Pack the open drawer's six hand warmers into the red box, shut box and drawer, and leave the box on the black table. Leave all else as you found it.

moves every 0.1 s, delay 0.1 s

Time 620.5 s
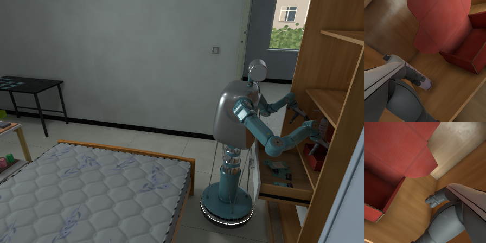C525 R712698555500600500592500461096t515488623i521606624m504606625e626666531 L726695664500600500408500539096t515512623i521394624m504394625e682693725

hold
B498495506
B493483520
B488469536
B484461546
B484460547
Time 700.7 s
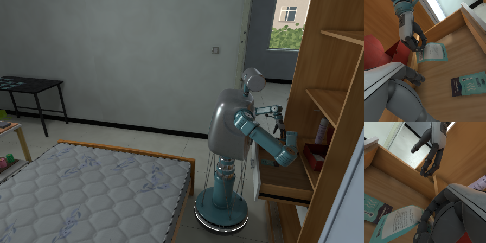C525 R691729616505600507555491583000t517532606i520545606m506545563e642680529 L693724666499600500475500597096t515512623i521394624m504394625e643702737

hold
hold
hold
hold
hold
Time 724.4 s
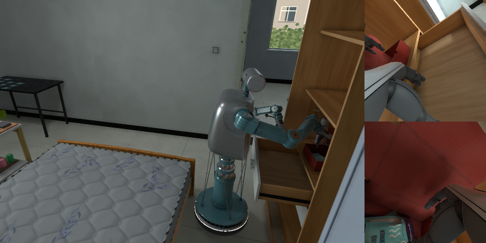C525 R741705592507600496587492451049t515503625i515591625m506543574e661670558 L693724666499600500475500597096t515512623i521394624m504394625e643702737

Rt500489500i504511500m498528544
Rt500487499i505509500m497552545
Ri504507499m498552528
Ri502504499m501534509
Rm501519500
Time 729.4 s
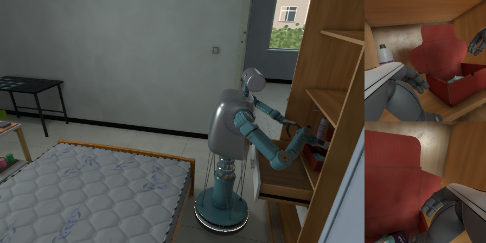C525 R732701574554575537568486429048t515515624i521578625m504578625e634690528 L719712651516570431411541522055t515488625i521418626m504418625e650683749

R498501488509503493500 L513495493487487503500e491532483
R499501488508503493500 L513495492488486503500e490535479
R499501489508503492500 L513494492488486503500
R498501489509504492500 L513494492488486502500
R498501488509504492500 L513495492488486502500
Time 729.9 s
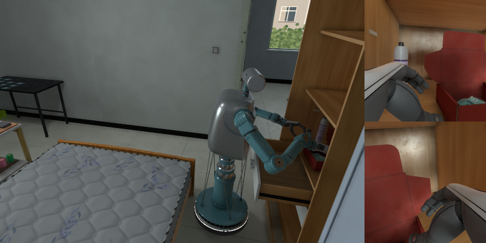C525 R731700568566560544562488423048t515515624i521578625m504578625e625695525 L726708647531554422408537490055t515488625i521418626m504418625e644700738

R499501488508504492500 L512495492488486503500
R499500488508503492500 L512494492487487503500
R499501489508503492500 L512494492487487502500
R499501489508504492500 L513495491488486502500
R499501489509504492500 L513495491488486503500
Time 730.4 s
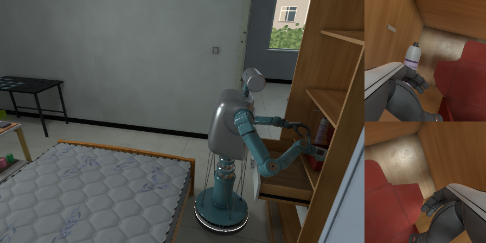C525 R731700562577543548556492417048t515515624i521578625m504578625e618700526 L734705643548538421413527459055t515488625i521418626m504418625e639715717

R499501489508503493500e488508502 L512495491488486503500e494515456
R499501489508503493500e489507503 L512495492488486503500e498510460
R499500490507503493500e490509505 L512494491488487503500e501507462
R499501492506503494500e492509507 L512494491488488502500e501505461
R499501493506502495500 L511495491489488502500e500503461
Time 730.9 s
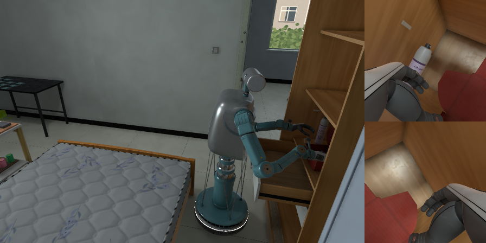C525 R730700557584525548550497414048t515515624i521578625m504578625e612705528 L741702638565524428425510435055t515488625i521418626m504418625e638721696

R500500495505502496500 L508496494492491502500e501500471
R500500496503501497500 L505497496495494501500e503499485
hold
L501499499499499500500
R500500500500501500500
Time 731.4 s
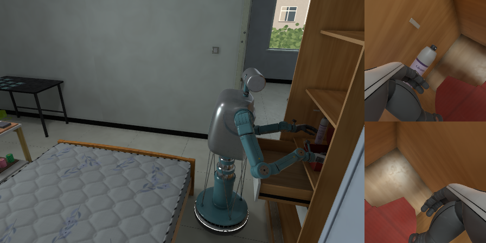C525 R730699555586518548549499413048t515515624i521578625m504578625e611706529 L744700636573518434433501426055t515488625i521418626m504418625e638721688

L500500500
hold
L501500500t500502500i500498500m500498500
R504500499 L505500498500499500500t500507500i500493500m500493500e506498499
R510499498 L511499497500498500500e512496498
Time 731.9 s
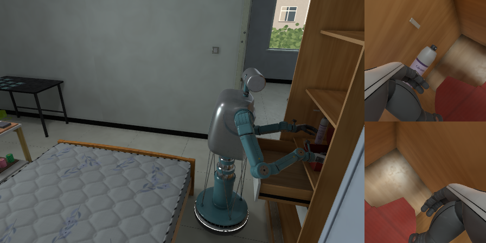C525 R731699554587518547548499412048t515515624i521578625m504578625e611707530 L745700636573518434433500425057t515489625i521417626m504417625e639721687

R520499498 L519499494500497500500e522492498
R528498497 L526499492500496500500e531488498
R533498495 L530499492501495500500e535484498
R534498495 L530499493500495500500e531484494
R529498496 L526499494500496500500e523486490
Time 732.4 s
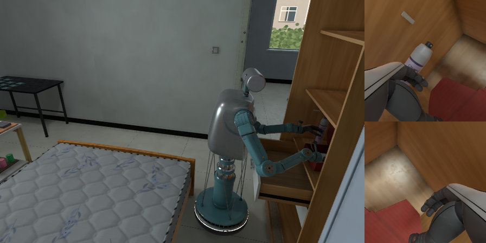C525 R744699552587517547548499412048t515515624i521578625m504578625e624703534 L757699633578518440439501421068t515495625i521412626m504411625e654714685

R521500497 L521499494
R513500497500500500500 L515499497500499500500
R508500498t500502500i500498500m500497500 L509500499t500498500i500501500m500502500
R504500500t500505500i500495500m500495500 Lt500495500i500504500m500505500
R500500502i500495500m500495500
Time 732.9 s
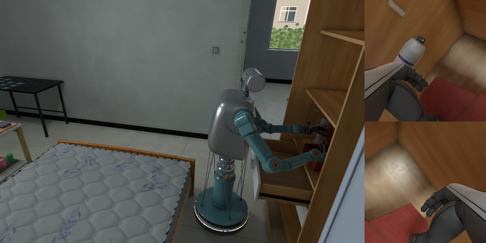C525 R753698551586517547548499412046t515516624i521577625m504577625e630701536 L766699631580517442442500419067t515494625i521412626m504412625e659710682

R499500502t500504500i500495500m500495500 Lt500496500i500504500m500505500
R499500502t500504500i500495500m500495500 L499500501t500496500i500504500m500505500
Rt500504500i500495500m500495500 Lt500496500i500504500m500505500
R500500502t500504500i500495500m500495500 Lt500496500i500505500m500505500
R500500502t500504500i500495500m500495500 L500500501t500496500i500505500m500505500
